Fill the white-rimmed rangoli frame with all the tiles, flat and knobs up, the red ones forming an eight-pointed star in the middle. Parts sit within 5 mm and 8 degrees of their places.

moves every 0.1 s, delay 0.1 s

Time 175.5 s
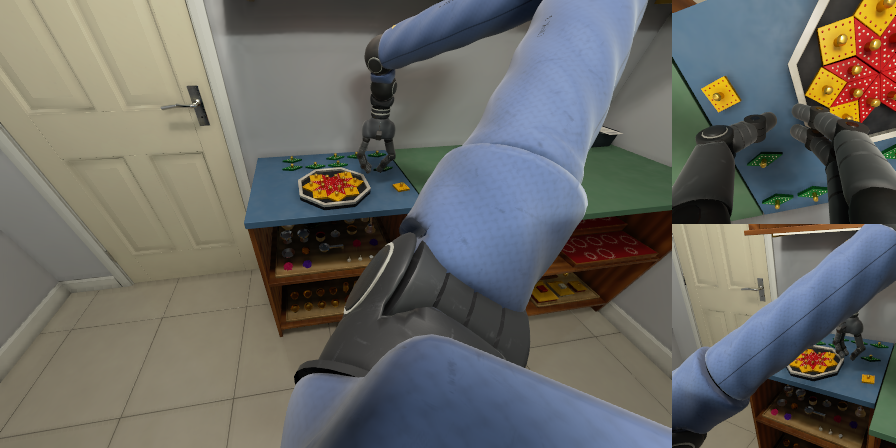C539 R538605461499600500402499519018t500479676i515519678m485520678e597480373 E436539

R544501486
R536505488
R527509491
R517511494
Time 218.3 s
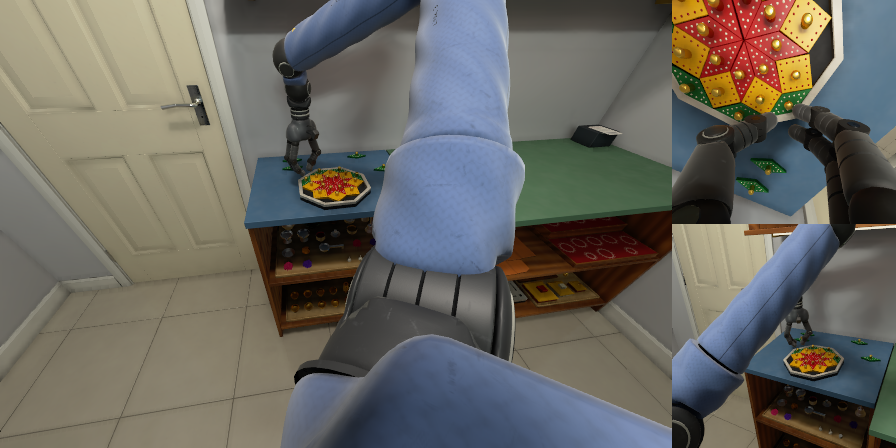C539 R471605462500600500424500436018t500479676i515520678m485518677e549474394 E436539

R483498541501489500500m500501500
R481498546501488501500e451508512
R480498548501489501500e448512513
R480498548501489500500e447518513
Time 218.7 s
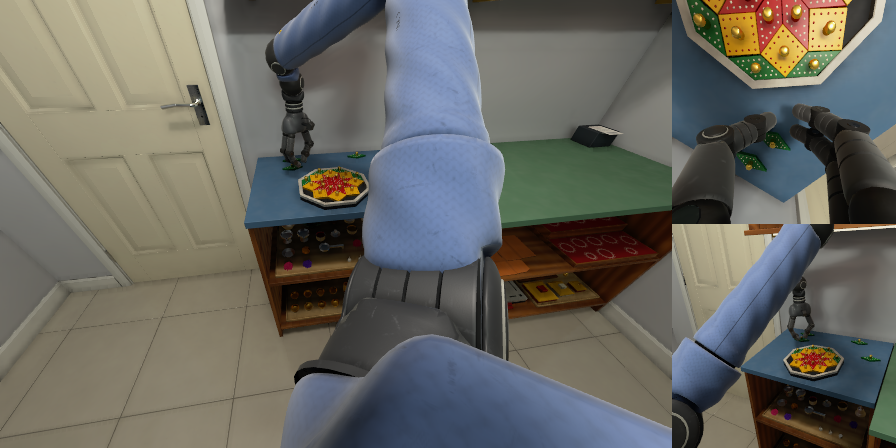C539 R464605479500600499435499424019t500478677i515520678m485519678e531476397 E436539

R480498547502489500500
R481500544502489501500
R483502541502489501500
R488507531501490501500
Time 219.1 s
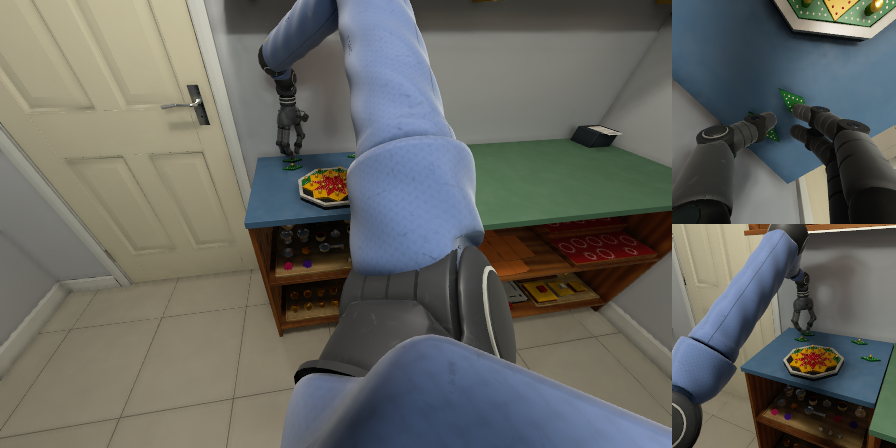C539 R456606499501600499448499415019t500478677i515520678m485519678e510483401 E436539

R491510522501491501500
R496509512502494501500
R499505506502496500500
hold
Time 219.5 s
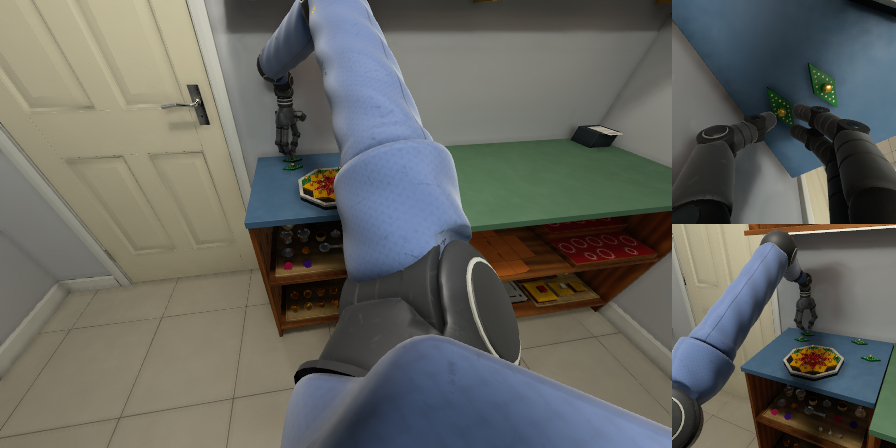C540 R451610510500600499459499409019t500478677i515520678m485519678e499491404 E436539

R500499499
hold
hold
hold
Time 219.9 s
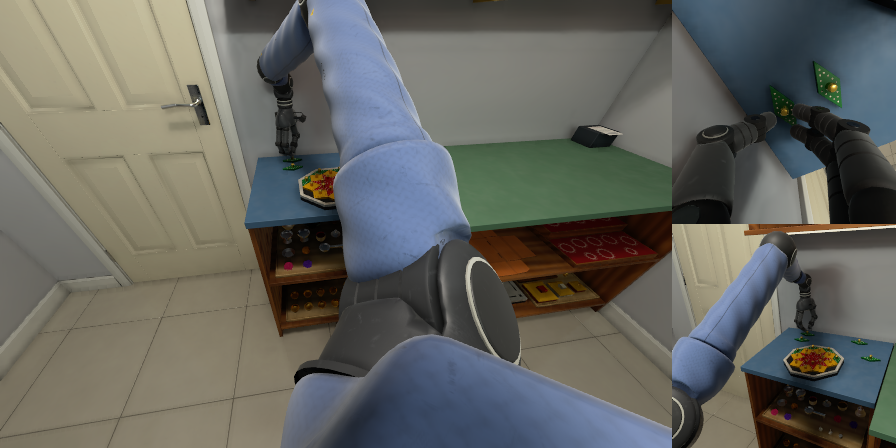C539 R451611511500600500460500408019t500478677i515520678m485519678e498492405 E436539

hold
R501503499
R501508499t500505500i500496500m500496500
R501509499t500506500i500495500
R500506499t500506500i500495500m500495500
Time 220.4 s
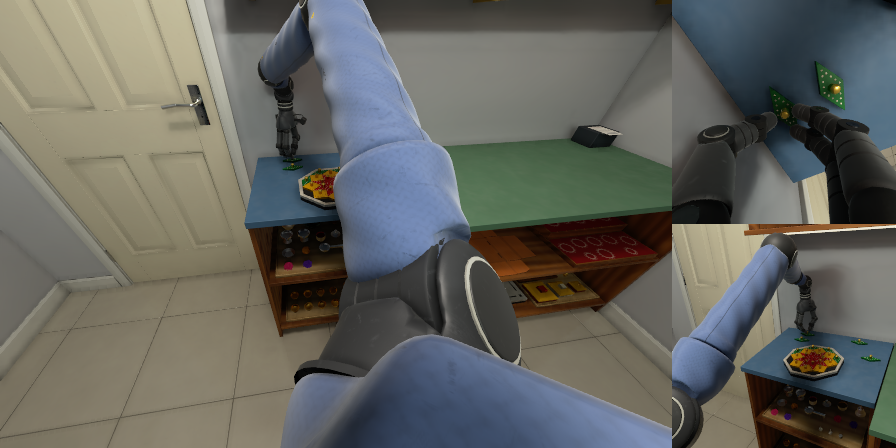C539 R451613511500600500460500408015t500481677i515518678m485518678e498493405 E436539

R500503499t500506500i500495500m500495500
Rt500506500i500495500m500495500
R500500498t500501500i500498500m500495500
R500501498i500500499m500495500
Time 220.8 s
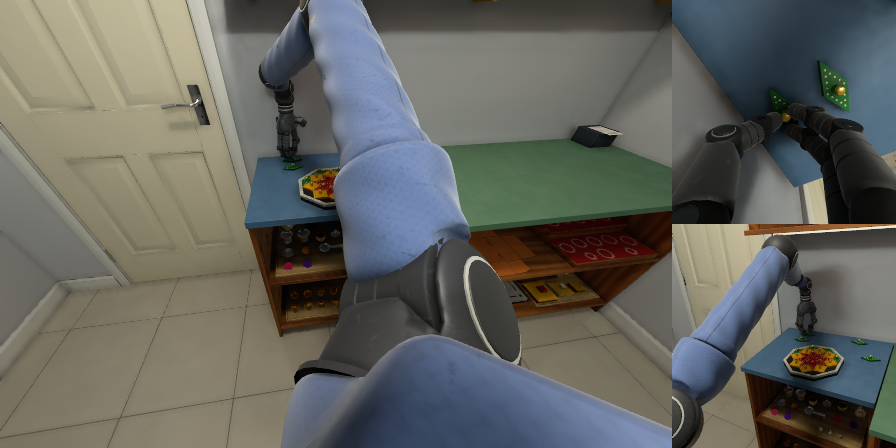C539 R451615511500600500460500408004t500487678i515514679m485512678e498494406 E436539

R500502499t500500499m500495500
R500502499t500506498i500497499m500499499
Rm500501500
Rm500502500
